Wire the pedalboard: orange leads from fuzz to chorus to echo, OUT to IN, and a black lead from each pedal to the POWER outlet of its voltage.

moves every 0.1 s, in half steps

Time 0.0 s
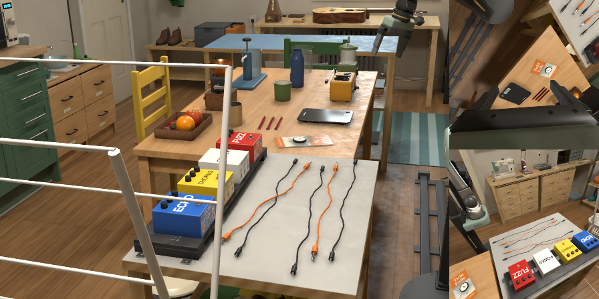C521 R634608738471595509416479450110e710528669

hold
B503500500
B510500500
B519500500
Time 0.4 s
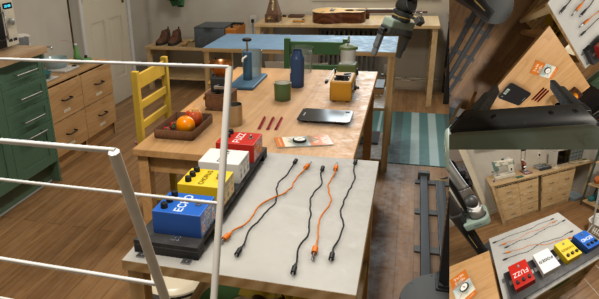C521 R634608737471595509416479450110e710528667

B529500500
B538500500
B546500500
B552500501
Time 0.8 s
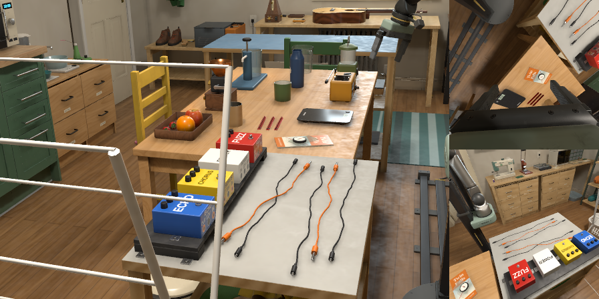C521 R628608719471595509416479450110e705528652

B557501501
B562501500
B565500500
B567500500
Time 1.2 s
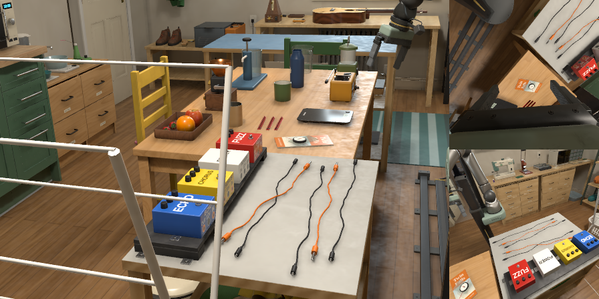C521 R620608692471595509416479450110e697528626

B568500500
B567500500
B564500501
B560500501
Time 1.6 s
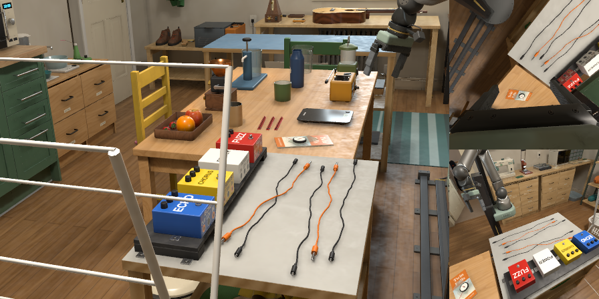C521 R611608664471595509416479450110e688528598

B552500500
hold
hold
hold
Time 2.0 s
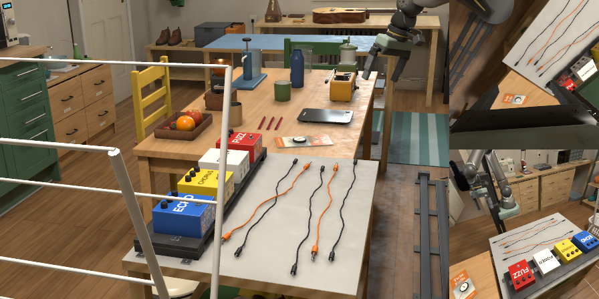C521 R609608656471595509416479450110e684528585

hold
hold
hold
hold
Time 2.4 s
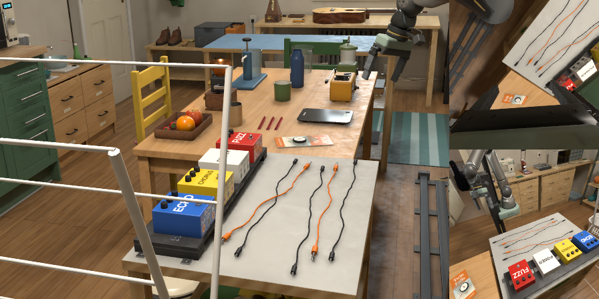C521 R608608655471595509416479450110e684528586

hold
hold
R496504500498512499460e492498502
R490510501495524497460e482498503
R483516501494534494460e461494499
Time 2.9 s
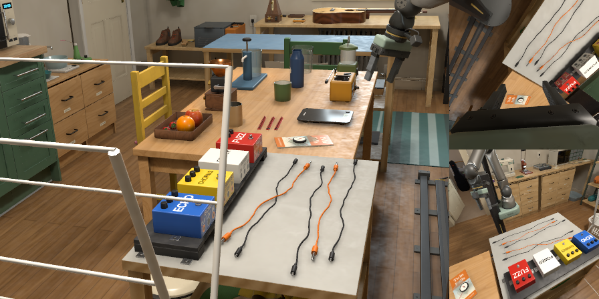C521 R607609655473596509412479458070e682527586

R478518501492542495460e443492490
R477520500489546495468
R476520501489550495500
R474520500489552495500
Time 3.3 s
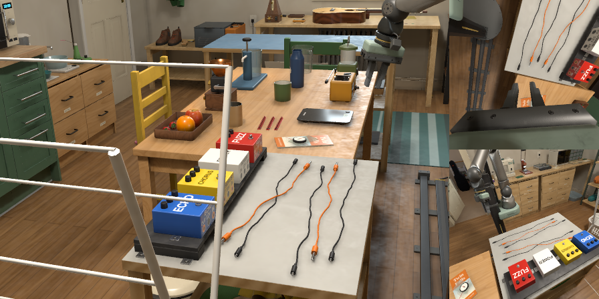C521 R602613655480598510402481493024e668526583

R475522499488552497500
R475522499487552499500
R474522500487550502500
R474522500489550503500
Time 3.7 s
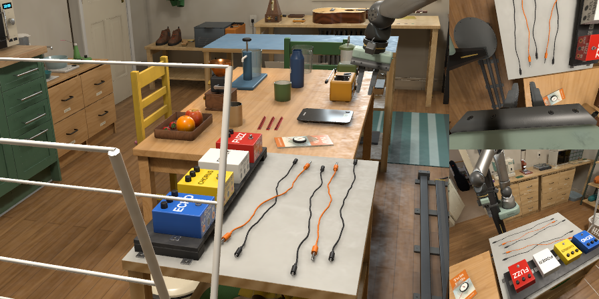C521 R597618655485599507407483533024e653527581

R474520500489552503500
R472520499488552504500
R471522498487552506500
R472520499489552507500
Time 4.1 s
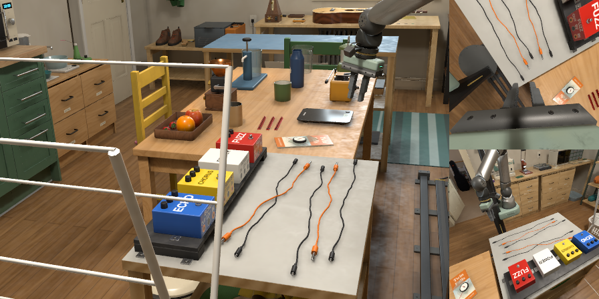C521 R590623655484599504429486569024e641530580

R472520499490550508500
R471520501492552509500
R471522501492552509500
R471522501493552512500
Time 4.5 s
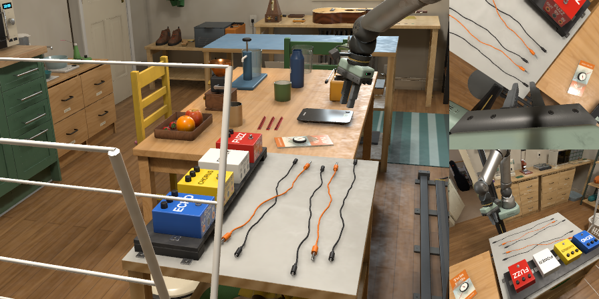C521 R584628655480598505462488592024e634532579

R471520501494552513500
R471518501495552511500
R470520503497552512500
R472520504499552513500
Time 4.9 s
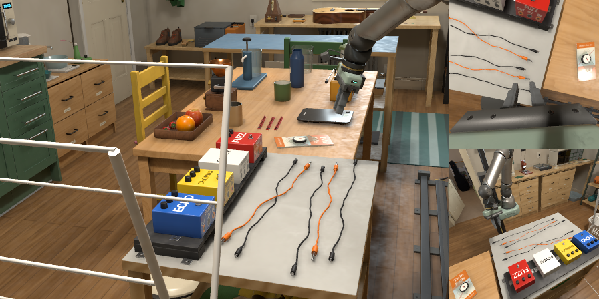C521 R577632655473596511503490599024e629534577

R472520504499552513500
R472520504502552513500
R474520505502552513500
R474520505503552514500
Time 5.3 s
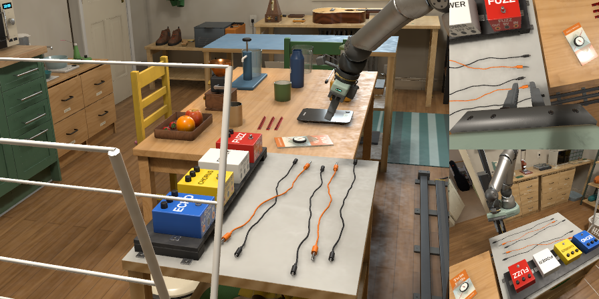C521 R571637656471593522543492590024e622537572

R472520506504552512500
R474518505505552510500
R474518505507552511500e439550443
R475520506510554511500e434562435
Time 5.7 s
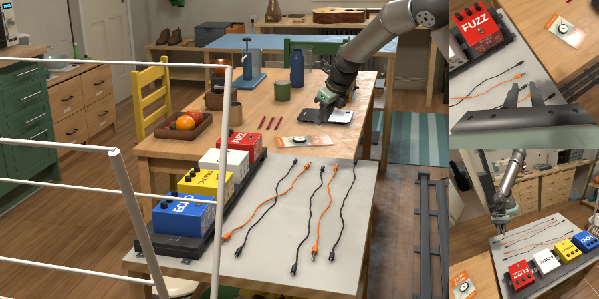C521 R566641658474589537575494566024e611545562

R476520504508554510500e432574434
R478520505509552508500
R481524504512552507500
R482528503512550507500
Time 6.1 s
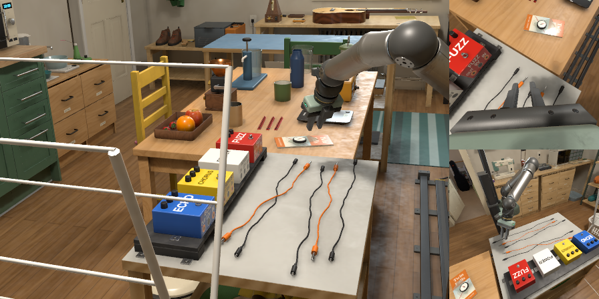C521 R561646659487584552595496530024e596565548

R486530503511548505500
R488534504510546504500
R489538503510546504500
R493538503511544502500
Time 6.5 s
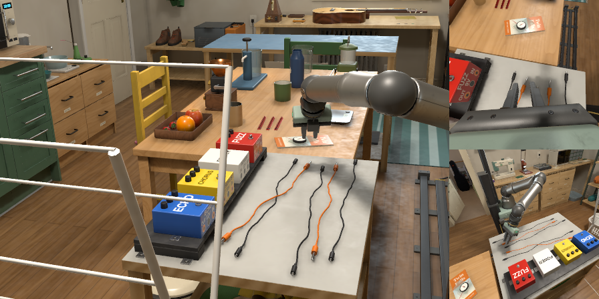C521 R558652659503580559600498499024e585589540

R493540500512542500500e470608495
R494538501510540499500e475596506
R494534501507536500500e482580510
R497524501506526501500e489554510
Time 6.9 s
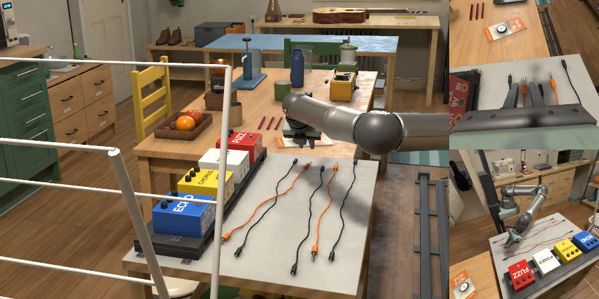C521 R556661659524575561593499464024e579610541

R498518499504518500500
hold
hold
R500500500500500500500
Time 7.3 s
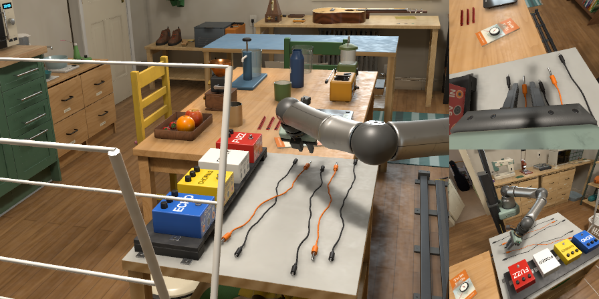C521 R556664659529574561590500457024e578615542

hold
hold
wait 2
R500520504
R501540510
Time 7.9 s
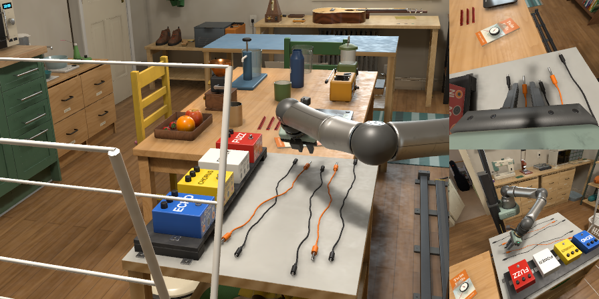C521 R556665660529574561590500457024e578616543

R503550511
R504550509
R503544507
R502534501
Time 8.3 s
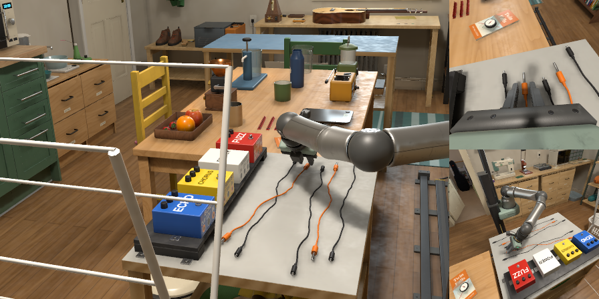C521 R557676662529574561590500457024e577621545

R501520498
R500508500
hold
R500500500500500500476
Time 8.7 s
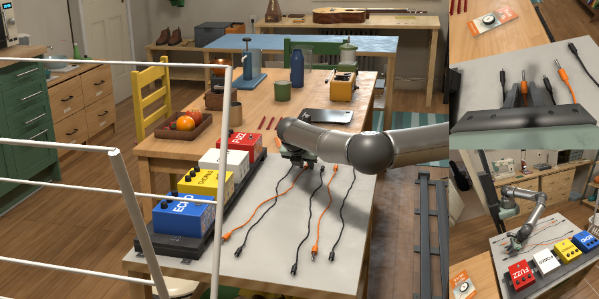C521 R557679662529574561590500457024e577622545

hold
hold
hold
hold
hold
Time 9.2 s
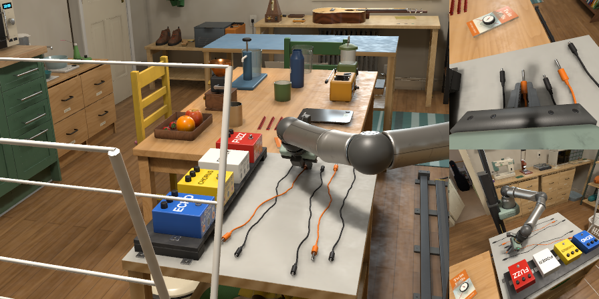C521 R557679662529574561590500457013e577622545

R497474501500490500500e504484490
R496444502500480500500e508462479
R493424500500470500500
R488420500500460500500
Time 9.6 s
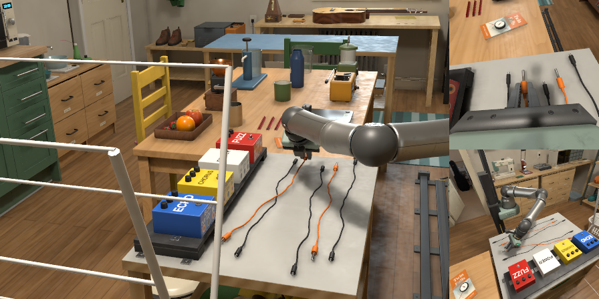C521 R556668662520574564595500470013e579613541

R483438497500452500500
R476466492500448500500
R471488489500446500500
R473496490500446500500e534378533
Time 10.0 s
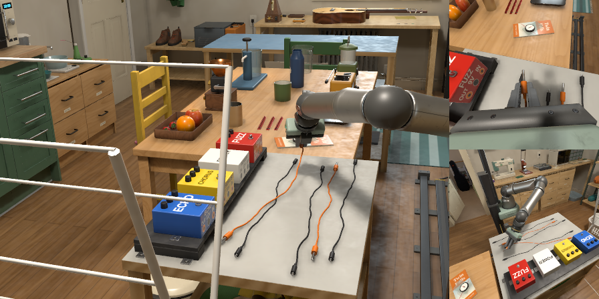C521 R551659660494574567600500508013e585590540

R476500492500450500500e538374557
R479500492500456500500e547370583
R482502491500462500500e561364621
R486502492499468497500e577374652
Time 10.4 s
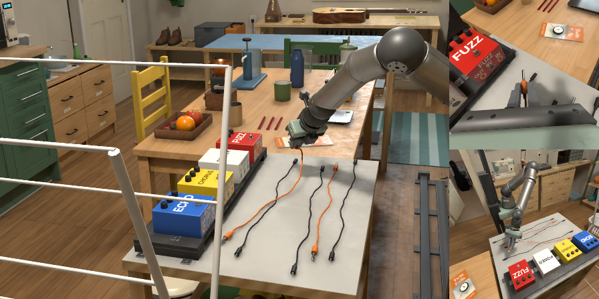C521 R546660659472574561591500541013e595562558

R485496493501470498500e579402653
R482492491500470500500
R480494487499468502500
R476498485499460502500e552474594
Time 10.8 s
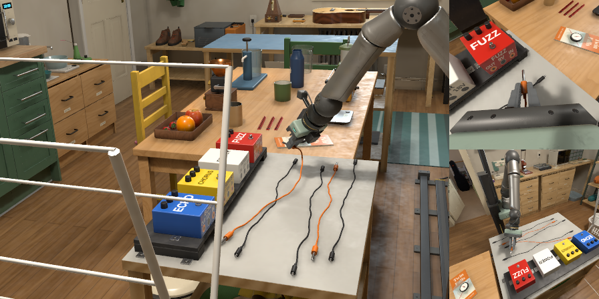C521 R543659657460574554580499560013e610546586

R475500484498450499500e551484596
R473504483498446499500e553494601
R472510485497448501500
R471524489497454501500
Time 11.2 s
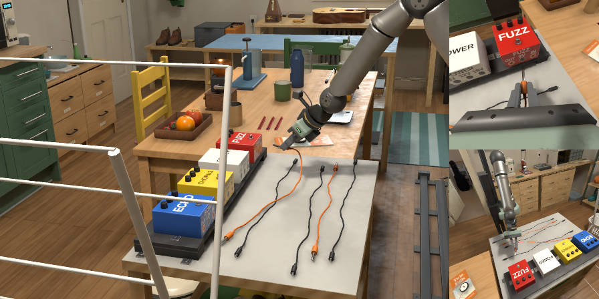C521 R538659654444574538556499583013e621545607

R470534495500462500500
R474536500500470500500
R481532500498480499500
R490520501
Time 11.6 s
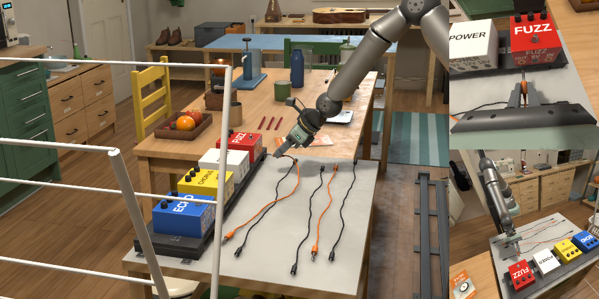C521 R532666654436574521531500595013e624552624

R497508498500498500500
R501502498
hold
hold
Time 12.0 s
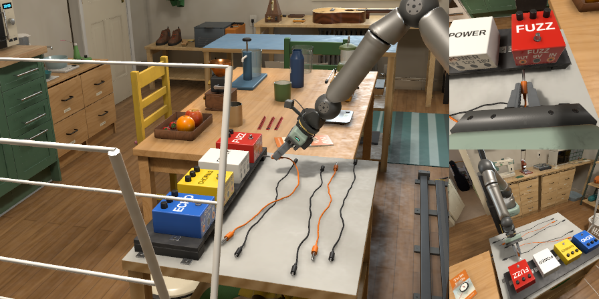C521 R531667654436574521530500595013e624553625

hold
hold
R487502506498498499500
R473502509497496498500
R470500510
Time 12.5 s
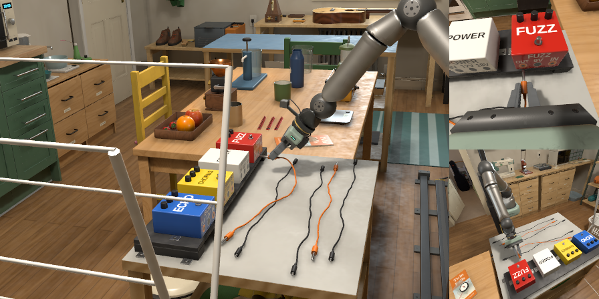C521 R527667655436575518528501596013e623555626

R477498507
R481500507
R484500507
R483500504
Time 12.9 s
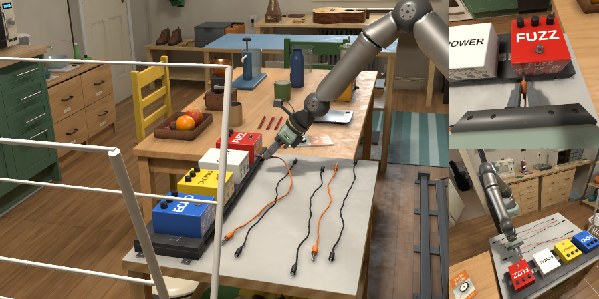C521 R523667656436575518528501596013e620557627

R483500504
R482500506
R480500506
R482498506
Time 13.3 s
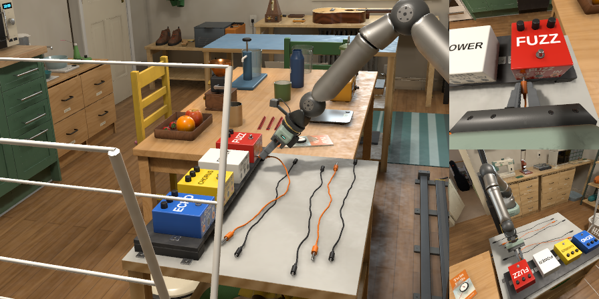C521 R521667657437575518528501596013e618558627

R477498507
R473500509
R471500508
hold
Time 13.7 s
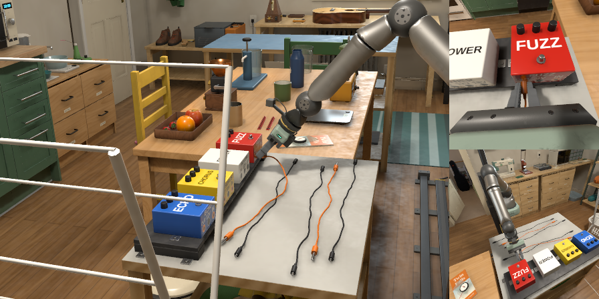C521 R518667658437576518528501596013e617560627

hold
hold
R492498502
R500498500
hold
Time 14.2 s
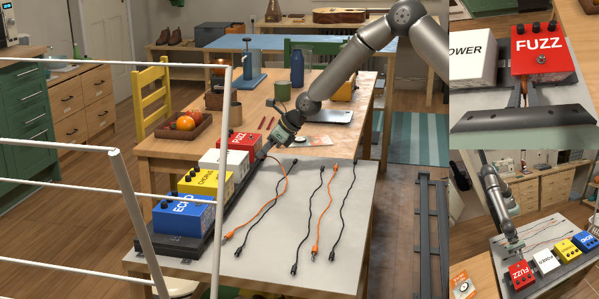C521 R518667658437575518529501596013e617559627

R503498499502500501510
hold
hold
hold
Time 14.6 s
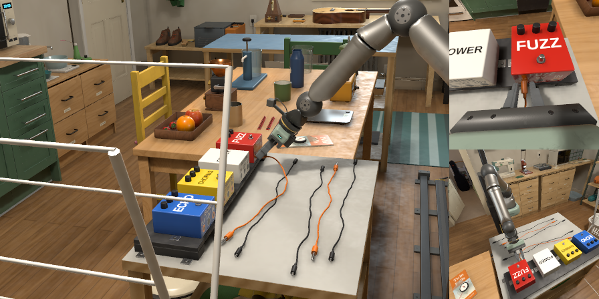C521 R519667658436575519529500596023e617559626

hold
hold
R510476495499496502500
R517452480499488502500
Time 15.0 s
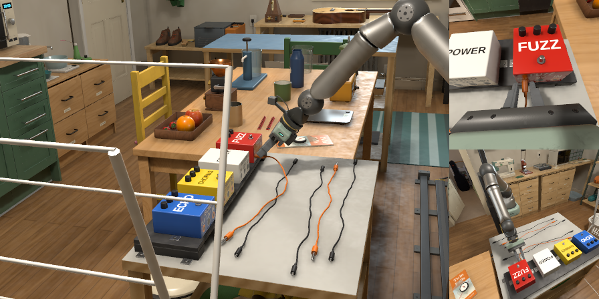C521 R520663657435574517526501596023e619558627

R508452446500478500500
R485470406500468500500
R471486383499462502500
R467496376499460502500
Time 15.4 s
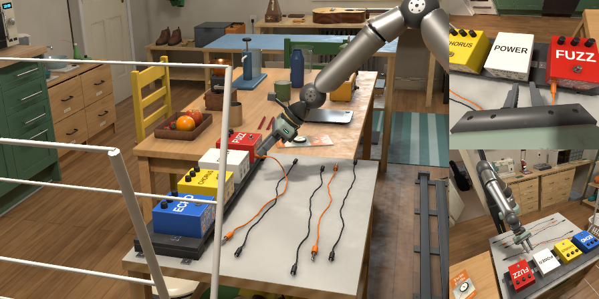C521 R517657636433574501502501600023e625555628

R463502371501458503500
R461500370501458503500
R463500371499460502500
R463498371499460502500
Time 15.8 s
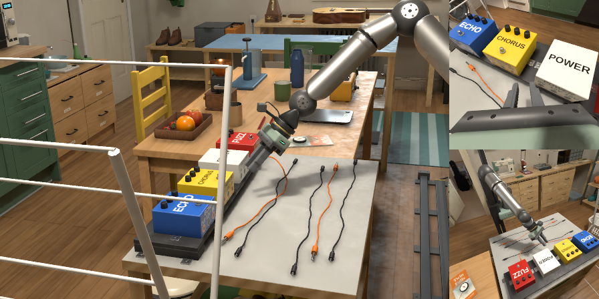C521 R508657607435573480471500596023e619559629

R464500372499460502500
R465500375499460502500
R466500373499460502500
R467500371499460502500
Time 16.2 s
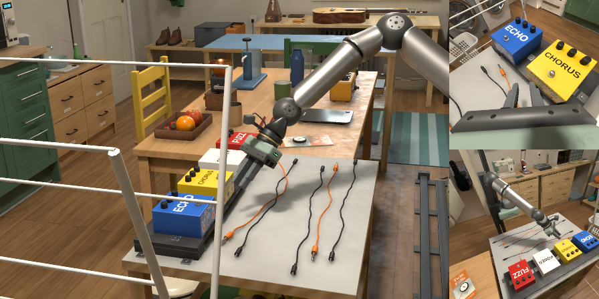C521 R501657579443572461443500582023e609568628

R468502374497458501500
R470506385497458501500
R481516420498460503500
R494524454498462503500
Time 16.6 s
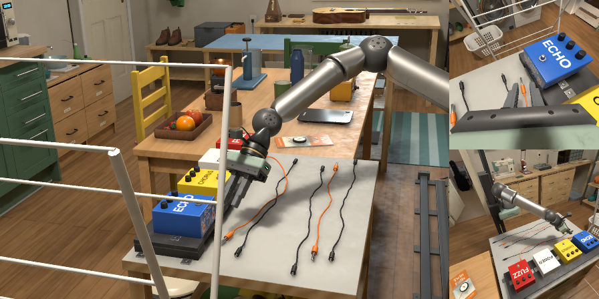C521 R495660557458571444420500560023e597582626

R499524483499470502500
R501520494500480500500
hold
hold
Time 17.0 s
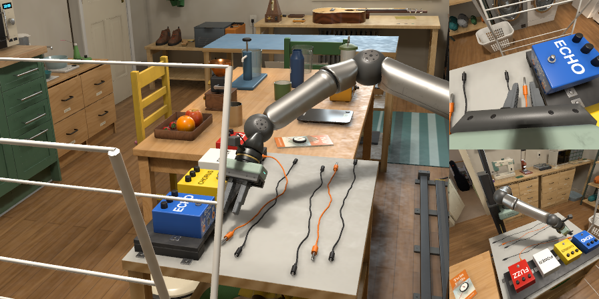C521 R496663556465571439413500550023e594592628

R502500501
hold
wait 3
R496522495
R495542490500498500500
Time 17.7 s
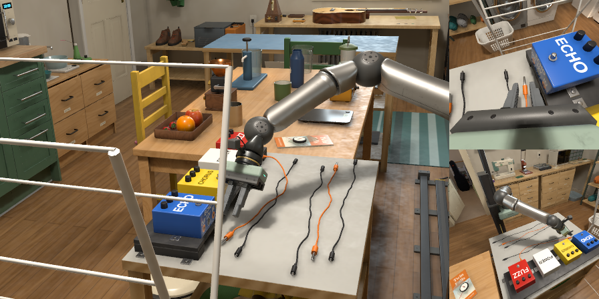C521 R495666555465571439413500550023e593593627

R493552489
R494550494
R496544495
R499536497
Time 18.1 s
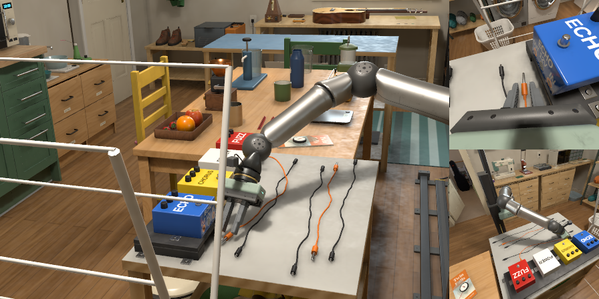C521 R494676553466571439413500549023e590600626

R500520500
R501510503
hold
R500500500
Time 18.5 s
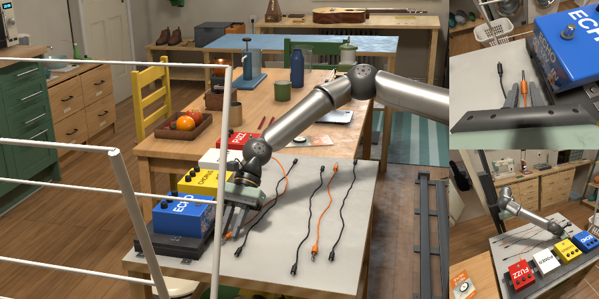C521 R494679554465571439413500549023e590602626

R500498500500500500477
hold
R500500500
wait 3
R499474502500508500500
